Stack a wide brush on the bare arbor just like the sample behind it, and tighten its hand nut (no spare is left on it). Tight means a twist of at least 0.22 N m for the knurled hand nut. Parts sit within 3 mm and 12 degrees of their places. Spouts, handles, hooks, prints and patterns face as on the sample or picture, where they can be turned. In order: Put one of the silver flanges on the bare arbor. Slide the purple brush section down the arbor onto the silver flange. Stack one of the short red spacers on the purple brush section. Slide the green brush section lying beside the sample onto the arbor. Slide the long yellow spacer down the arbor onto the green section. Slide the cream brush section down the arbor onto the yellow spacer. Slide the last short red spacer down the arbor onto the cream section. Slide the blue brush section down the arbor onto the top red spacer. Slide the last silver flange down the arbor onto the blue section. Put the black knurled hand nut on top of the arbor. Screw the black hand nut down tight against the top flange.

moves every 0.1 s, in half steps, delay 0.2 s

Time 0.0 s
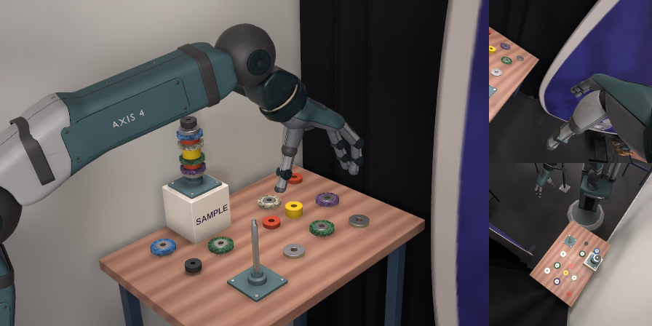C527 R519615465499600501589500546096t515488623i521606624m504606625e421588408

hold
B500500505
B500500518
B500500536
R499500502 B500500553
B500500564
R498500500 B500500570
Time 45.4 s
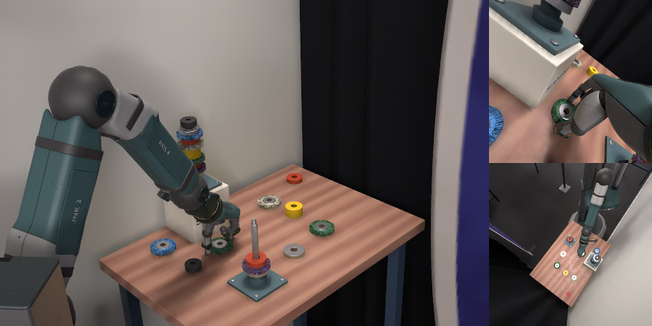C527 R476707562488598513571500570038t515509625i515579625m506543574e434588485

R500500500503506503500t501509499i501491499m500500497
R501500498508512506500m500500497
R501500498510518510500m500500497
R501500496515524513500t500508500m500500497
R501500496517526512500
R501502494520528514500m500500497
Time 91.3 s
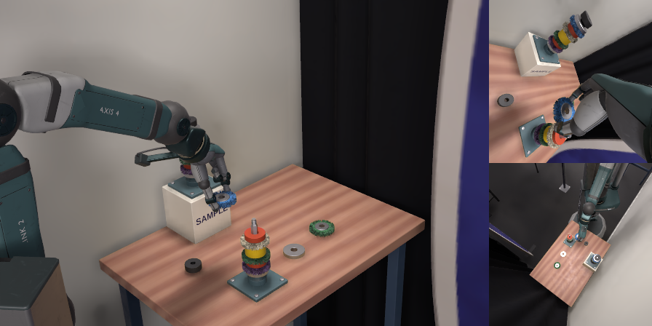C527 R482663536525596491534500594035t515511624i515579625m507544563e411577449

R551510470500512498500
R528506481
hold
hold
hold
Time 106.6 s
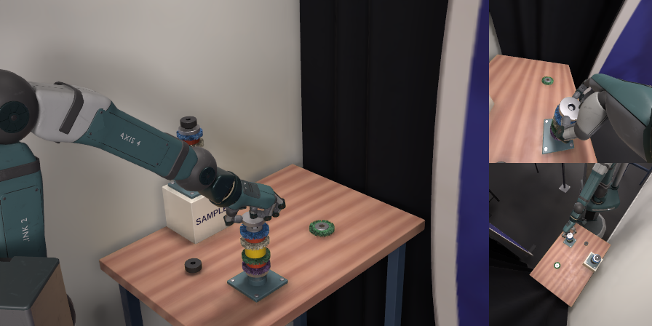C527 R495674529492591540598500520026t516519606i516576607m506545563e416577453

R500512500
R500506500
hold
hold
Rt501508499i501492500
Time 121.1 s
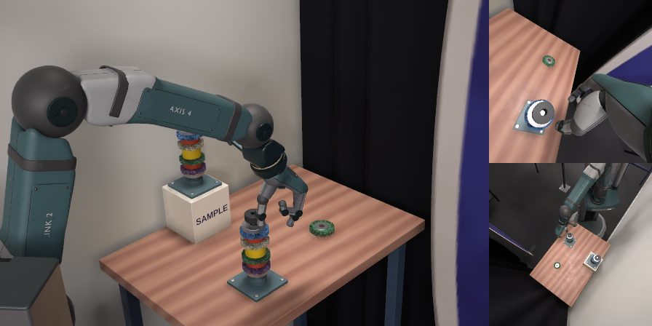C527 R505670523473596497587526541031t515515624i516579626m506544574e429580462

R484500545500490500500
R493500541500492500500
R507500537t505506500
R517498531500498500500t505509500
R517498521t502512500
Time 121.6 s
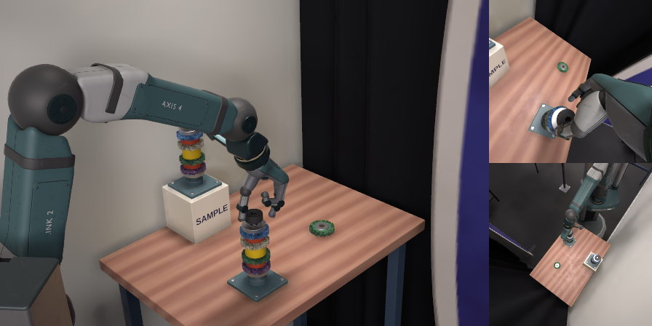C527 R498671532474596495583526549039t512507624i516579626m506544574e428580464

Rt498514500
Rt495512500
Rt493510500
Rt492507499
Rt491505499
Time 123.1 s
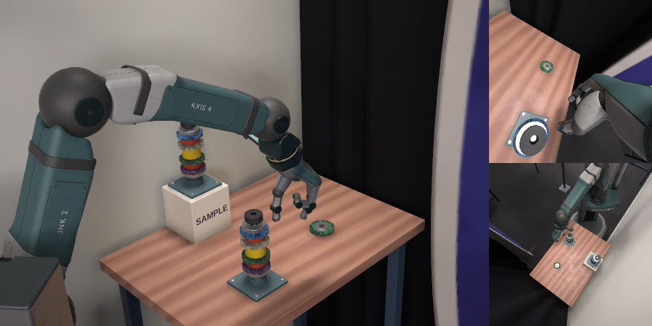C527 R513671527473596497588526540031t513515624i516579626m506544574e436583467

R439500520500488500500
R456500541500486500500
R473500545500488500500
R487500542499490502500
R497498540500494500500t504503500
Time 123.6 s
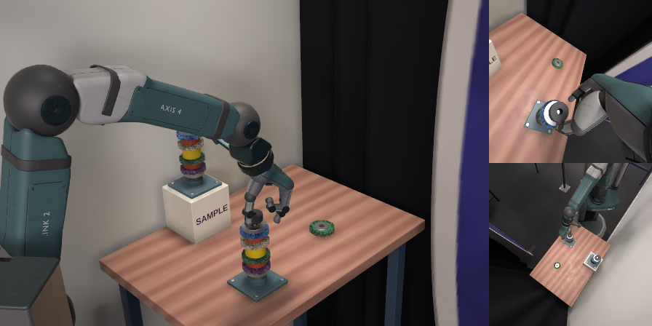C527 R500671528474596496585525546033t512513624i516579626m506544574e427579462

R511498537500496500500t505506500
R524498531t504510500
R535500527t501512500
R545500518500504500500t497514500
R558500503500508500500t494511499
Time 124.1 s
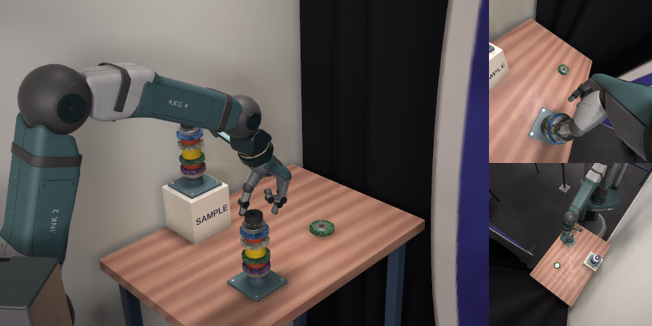C527 R501671536473596494583526550039t521508625i516579626m506544574e430581466

R561500482500512500500t494506499
R546500452500514500500t497498500
R521500430500514500500t499494500
R482498424501512498500
R454500445500504500500
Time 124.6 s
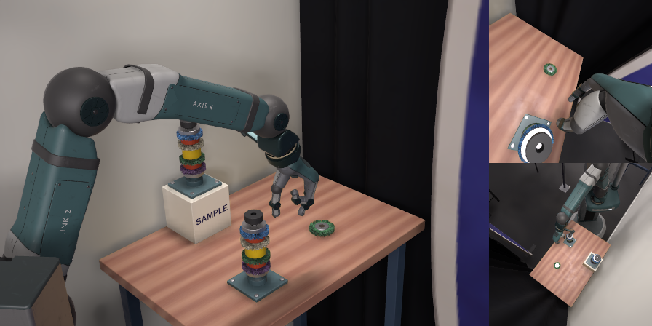C527 R513671532472596497587526542027t515519624i516579626m506544574e437583469

R437500484500494500500
R439500520498486500500
R456500539500486500500
R473500545500488500500
R488500544500490500500
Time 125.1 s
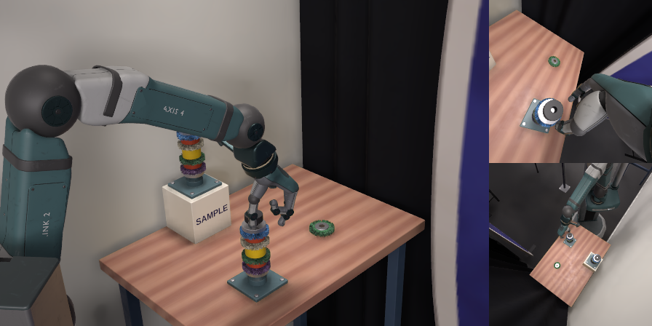C527 R501671526473596496586526544032t515514624i516579626m506544574e427579461

R497500542500492500500
R511500537t505507501
R524500531t504510501
R534500525t501513500
R545500516500504500500t497514500
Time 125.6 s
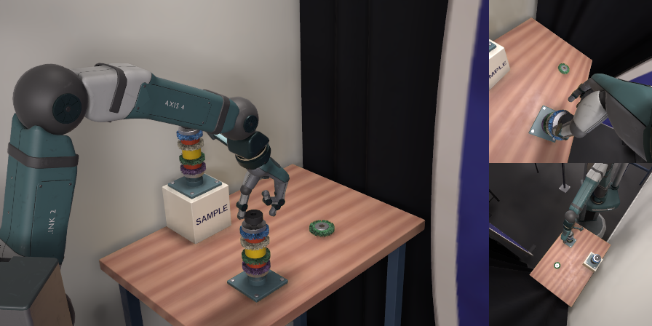C527 R499671535474596494583526550041t518506624i516579626m506544574e429580465

R558502503500508500500t494511499
R562502484500512500500t493506499
R546500452500514500500t497498500
R520500428500514500500t499495500
R482498424500510500500t500494500
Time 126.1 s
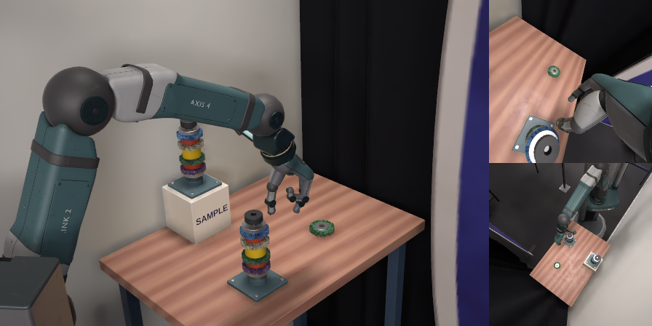C527 R512671535473596496586526544026t515520624i516579626m506544574e437583470

R454500445
R437498486500494500500
R439500520500488500500
R456500541500486500500
R473500545500488500500
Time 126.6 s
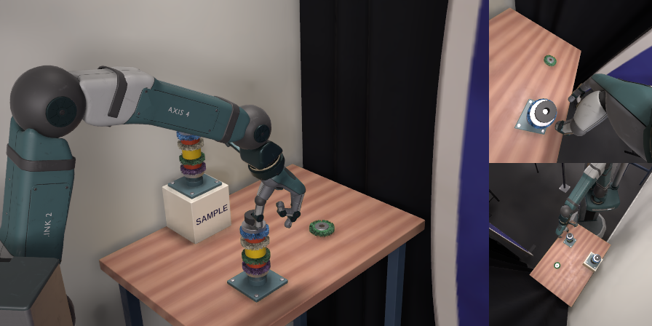C527 R503671524473596497587526542032t515514624i516579626m506544574e429580462

R487500542500490500500
R497500540500492500500t504504501
R511498537
R517498529t504510500
R514498517t501513500
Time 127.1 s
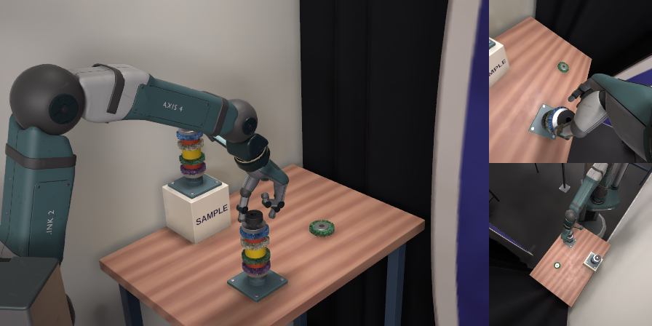C527 R498671533474596494583526550040t514506624i516579626m506544574e428580464

Rt498514499
Rt495513499
Rt493509499
Rt492506499
Rt491503499
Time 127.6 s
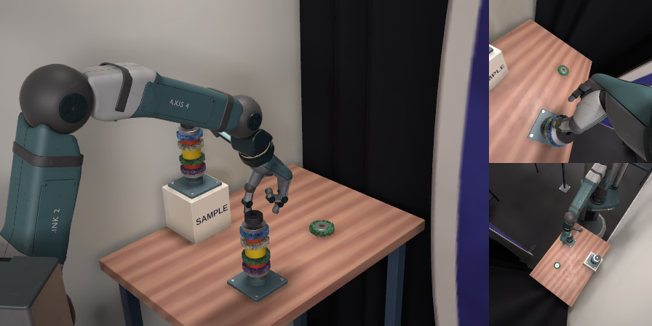C527 R500671536474596495583526550029t521517624i516579626m506544574e431581466

R507502503t490501500
R521504510t489499500
R541504509500504500500t489498500
R560504501500508500500t489497499
R561502478500512500500t494496500
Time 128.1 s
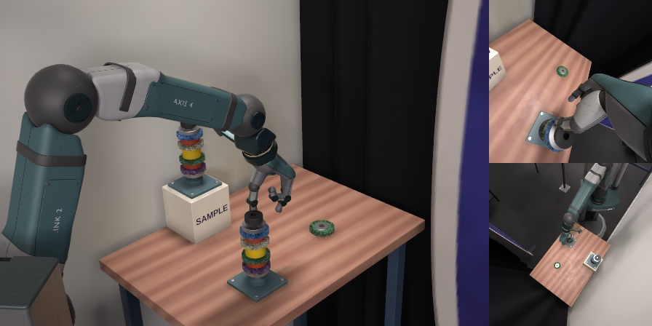C527 R503671538473596495583526549026t517520624i516579626m506544574e432582467

R546500448500514500500t503496500
R516498427500514500500t506497501
R480498424500510500500
R451500450500502500500
R436500488500492500500
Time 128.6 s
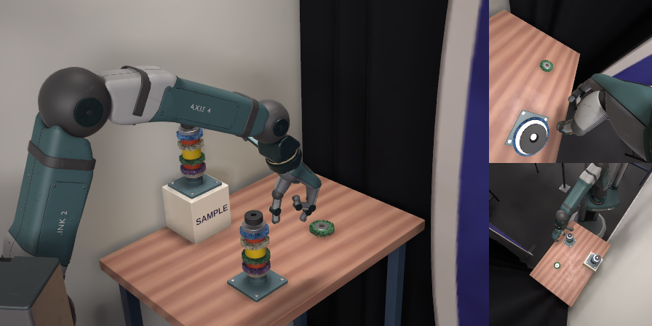C527 R513672529473596497588526540031t512516624i516579626m506544574e436583467

R439500522500486500500
R458500540500486500500
R476500547500488500500
R490500543500490502500
R499500539500494500500t504503500
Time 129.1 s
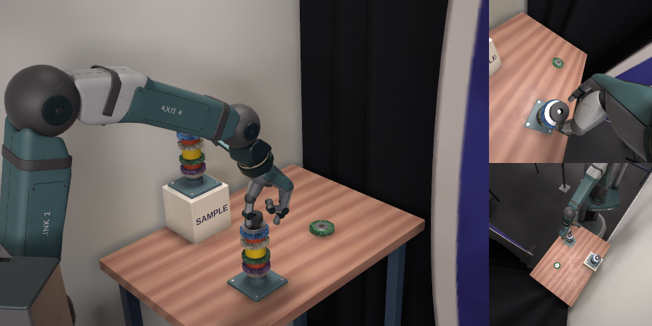C527 R500672527474596496585525545032t514514625i516579626m506544574e427579462

R512498536t505507500
R516498527500500500500t503510500
R514498517t500512499
R508498506t497513499
Rt494512499
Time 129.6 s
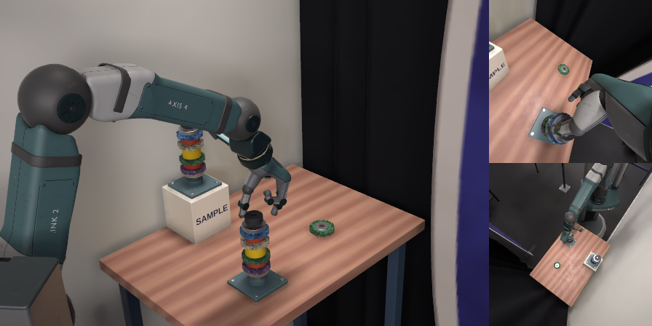C527 R500672536473596494583526550038t520508625i516579626m506544574e430581466

Rt493508499
Rt491505499
Rt490503499
R509502504t490500500
R523502509t489498500
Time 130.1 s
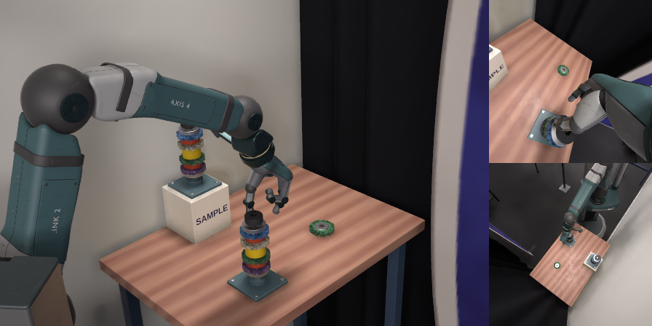C527 R500671536473596495583526549027t521520624i516579626m506544574e431581467

R541502509500504500500t488497500
R559500499500508500500t488497500
R560500476500512500500t494496500
R545500446500514500500t504496500
R512498427500514500500t506497500
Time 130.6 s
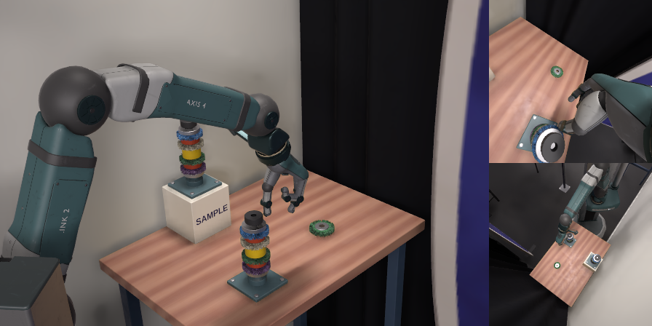C527 R510671537473596496585526546029t509518624i516579626m506544574e436583470

R475498426500510500500
R448500452500502498500t503499500
R435500493500492498500
R442500526500486500500
R460500542498486500500
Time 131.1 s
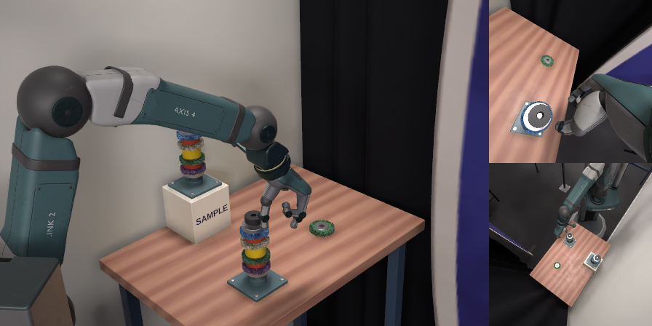C527 R506672523473596498588525540032t515514624i516579626m506544574e431580463

R477500544499488502500
R489500542500490500500
R501500539t503504501
R512498536500498500500t504507501
R516498527t503511501
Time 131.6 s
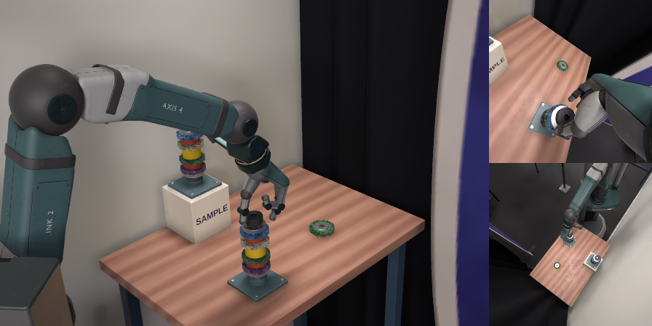C527 R498672532474596494583526549039t513507624i516579626m506544574e428580463

R514498515500500500500t501514500
Rt497514499
R502500501t495512499
Rt493508499
R504502501t492507499
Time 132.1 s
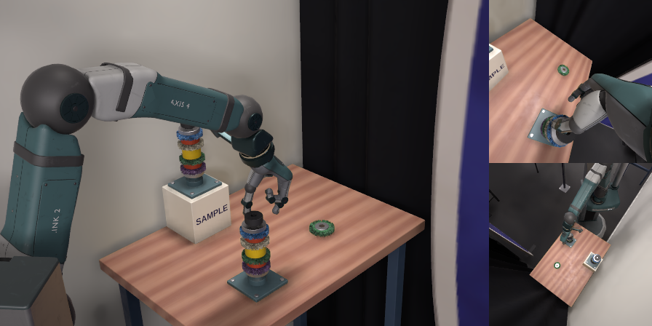C527 R500671536473596494583526549032t521514625i516579626m506544574e431581467

R518502508t491507499
R534502513500502500500t490507499
R555500508500506500500t489509498
R566500491500510500500t489507498
R553500461500514500500t499497500
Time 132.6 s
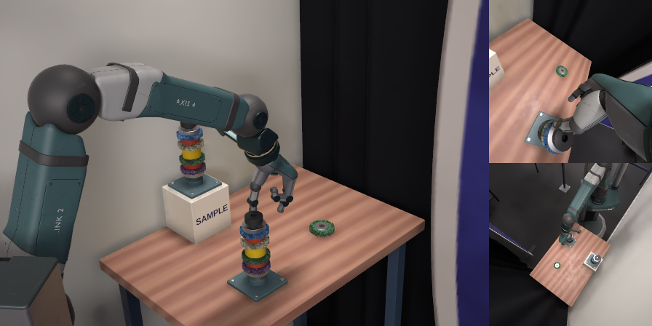C527 R503671537473596495583526549031t520516625i516579626m506544574e433582468

R530500434500514498500t504493501
R495498423501512498500
R460500435t503496501
R438500473500496500500
R437500511498488500500
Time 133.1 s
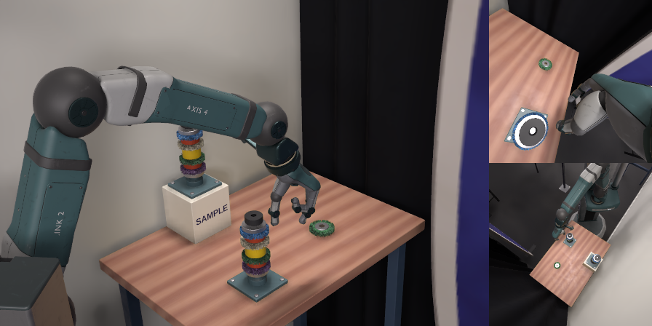C527 R511672525473596498589525539030t514516624i516579626m506544574e435582466

R451500536498486500500
R469500544499488502500
R484500545500490500500
R493500543500492500500
R503500540t511503501
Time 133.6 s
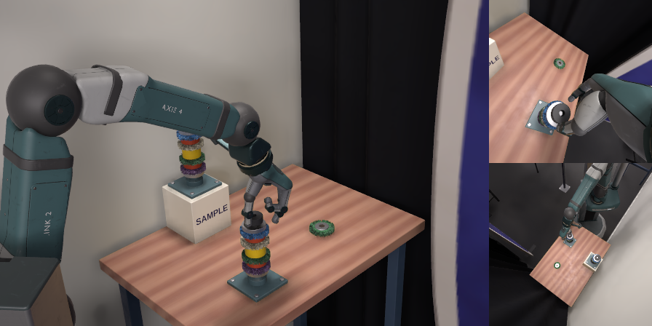C527 R499671528473596495585526546033t511514624i516579626m506544574e427580462

R514500536500498500500t517506501
R514498525t522512502
Rt527519503
Rt532523502
Rt536526502
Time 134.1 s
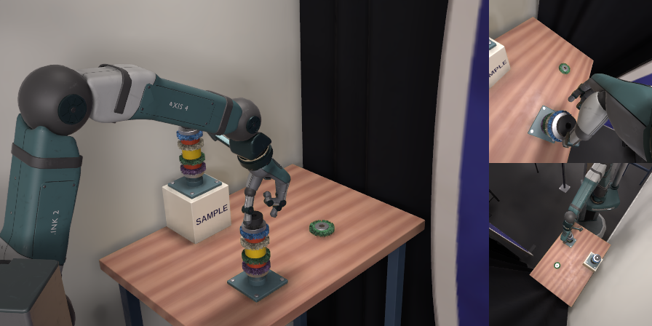C527 R499672534473596493582526551046t492500620i516579626m506544574e430581466

Rt534531499
Rt520526495
R505498495500500500500t496503500i500496499
R489496505498484492500t487495502i500494499
R476496514497468486500t486499502i501487498m500500497
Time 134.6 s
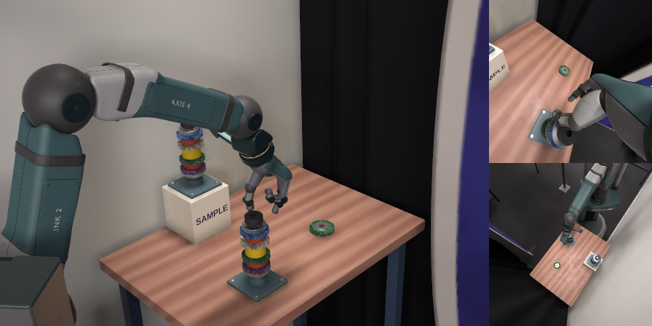C527 R500672537473596494582526551017t532529621i516579626m506544574e431581467

R467494508498462482500t491492502i500499500m499500500
R462494494499462480500m500500501
R465494481501466477500
R475496473501472477500
R489496472501478477500t499499500
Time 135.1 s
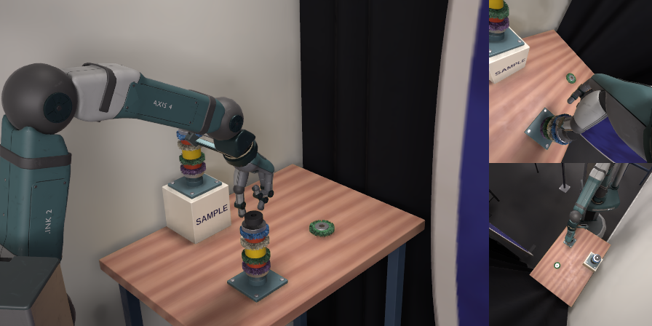C527 R494670536490599487568516571024t516520624i516574625m506544574e426579463

R498496476503482479500
R511498475502488481500
R516502474502492483500
R512502483
R505500495501500496500
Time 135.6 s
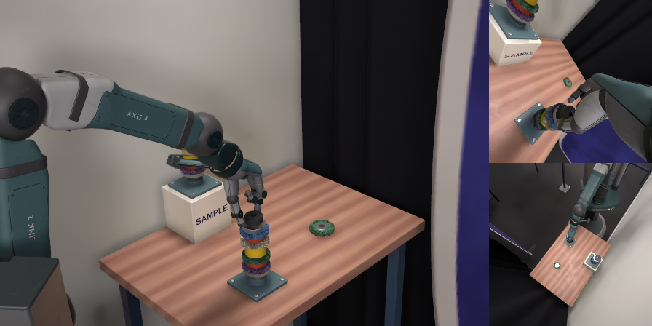C527 R493670530510599489557503582026t515518624i516575625m506544574e417578455

R502500500
hold
Rt500506500i500496500
hold
hold
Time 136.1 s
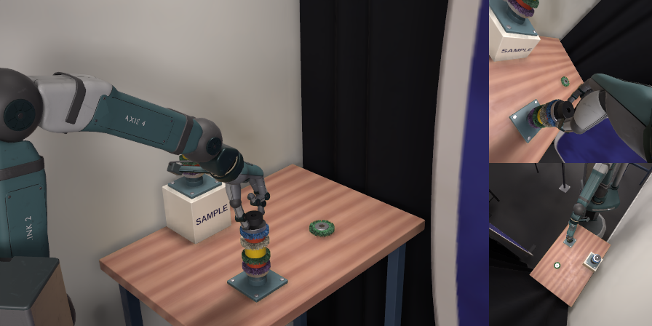C527 R495670528514598490556500583026t515518624i516575625m506544574e417577454

Rt500501500i500496500
Rt500507499i500494499m500500499
Rt501522494i502480495m500500497
Rt503535487i504468488
Rt504537484i505465485m500500497
R502498500500502502500t505538484i506464484m500500497
R504498499503510505500m500500497
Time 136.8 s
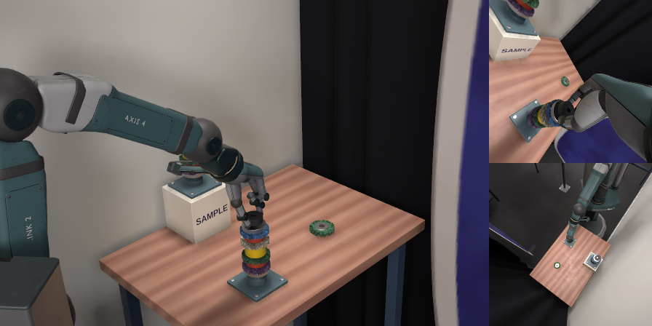C527 R495670528514598490556500583016t514525624i515569625m507544572e417577454

R504498499506516509500m500500497
R505498497509520510500m500500497
R505498497509520510500
R505498497509520510500t507538484i506465485m500500497
R505498497508518508500
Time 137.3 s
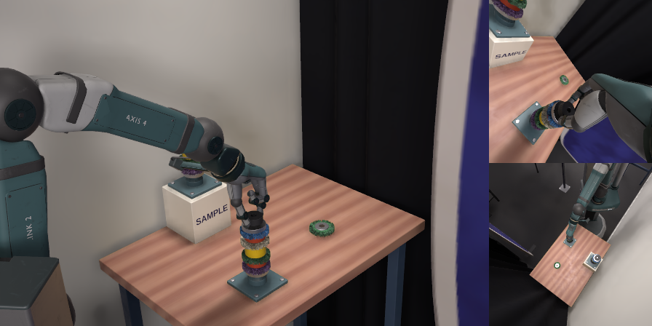C527 R495670528507600494565500576016t513525624i515569625m507544567e417577454

R503498497508516506500m500500497
R503498495508516506500
R505500495508514506500
R505500495505512505500t510538484m500501499
R505498495505512505500
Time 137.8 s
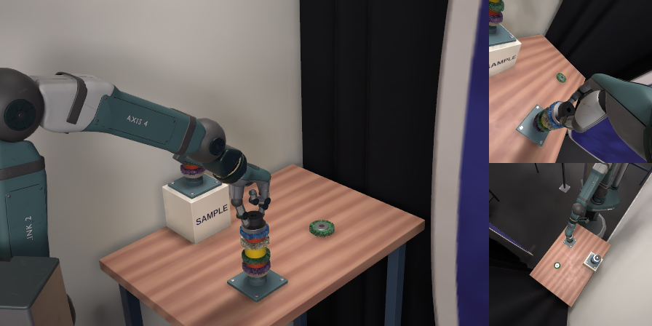C527 R495670528500600500575500566015t511526624i515569625m507544563e417577454

R505498495505512505500
R505500495505510505500t512538484
R505500495505510503500
R505500495505508503500
R505498495505508503500t515538484
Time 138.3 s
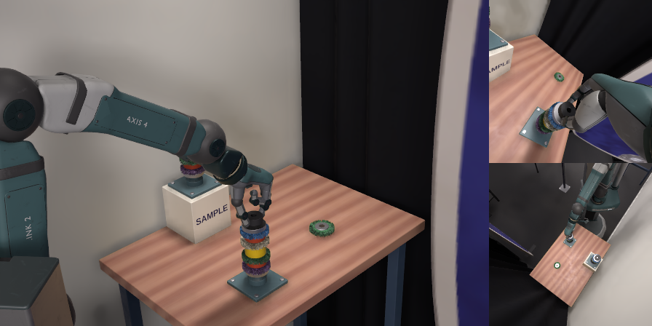C527 R495670529496600505580500559016t509526624i516568625m507545563e417577454

hold
R505500495502506501500
R505500495502506501500
R505500495502506501500t517538483
hold
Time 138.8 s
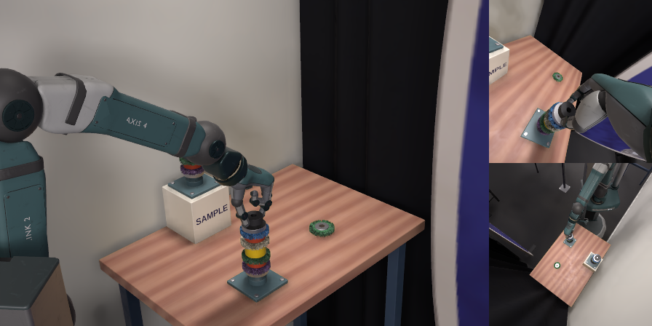C527 R495670529495600508583500556015t509526624i516568625m507545563e417577454

hold
R505500495505508503500
R504500493507514504500
R504500493510516506500t518538483
R504500493507514504500
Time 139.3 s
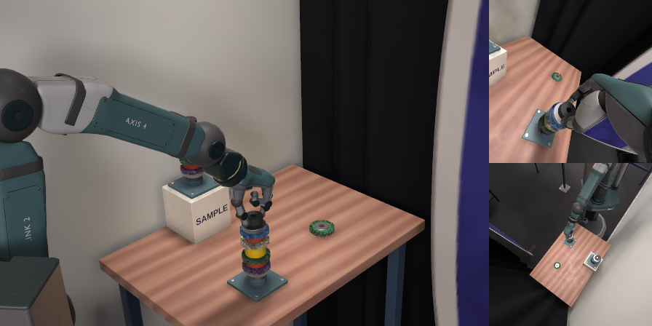C527 R495670528494599511585500552015t509526624i516568625m507545563e416577454

R504500493507512504500
R504500493507512504500t520538483
R504500493505510503500
R504500493505508503500
Rt521538483i504466485
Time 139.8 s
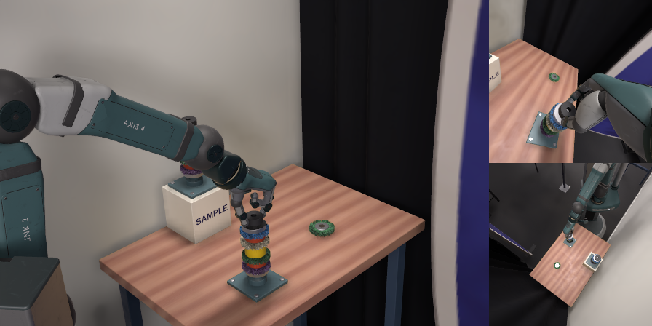C527 R495670528492598517590500544015t508527623i517568625m507545563e416577453

R504500493502506501500
Rt522538482i504466485
R505500495
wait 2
R505500495502504501500
R505500495502506501500
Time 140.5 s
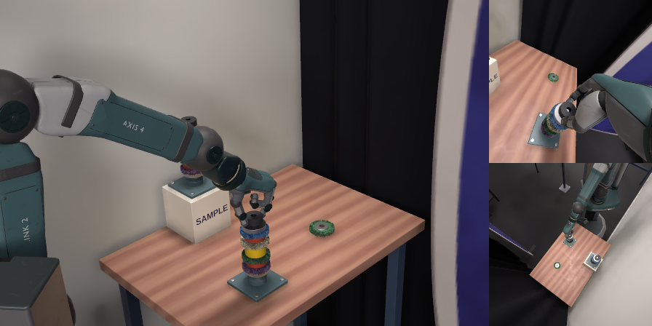C527 R495670528491598519591500542015t509527623i517568625m507545563e416577453

R504500493502506501500
R506500492502506501500
R506500492502506501500
R504500493502506501500
R504500493502506501500
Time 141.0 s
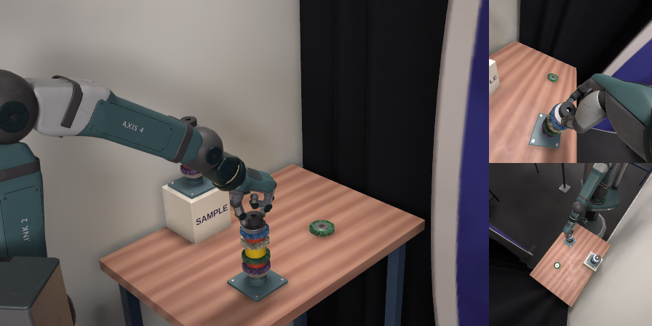C527 R495670528491597521592500540015t509527623i517568625m507545563e415577453

hold
hold
R506500492502506501500
hold
hold
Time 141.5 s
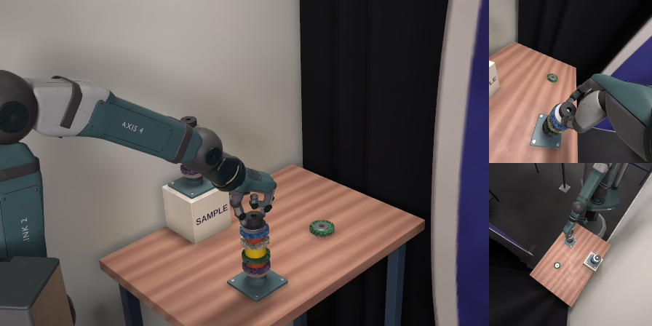C527 R495670528491597522592500539014t509527623i517569625m507545563e415577453

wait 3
Rt513520494i501481494
R506498492t500501500i500499500
R506496492t500498500i500502500
R506494492t501496500i500504500
R505484495t503488500i499510500m500499503
R503468497t506474500i499525500m500499506
R501448498t505478501i498520500
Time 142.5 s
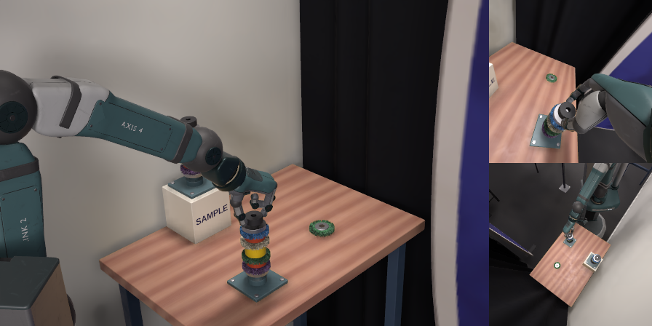C527 R495669528491597523593500537019t508524623i517571625m507545563e415577452

R500434498500498498500t505487500i499510499m500500506
R500424500498496499500t502498500m500500506
R500424502496494499500t501501500i499499500
R500434502493492497500
R500452502493490497500t501500500
